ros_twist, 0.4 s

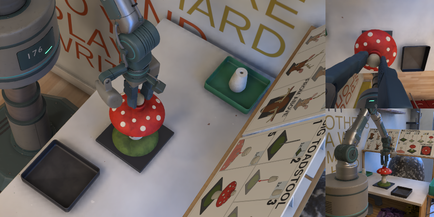R 551 -4 216, -1 0 -100, -23 -97 0, 31. Camera 997 -574 1317, -29 46 -84, 77 63 8

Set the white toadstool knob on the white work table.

twist: {linear: {x: -0.005, y: 0.000, z: 0.002}, angular: {x: 0.00, y: 0.00, z: -0.31}}
gripper: {position: 0.042}
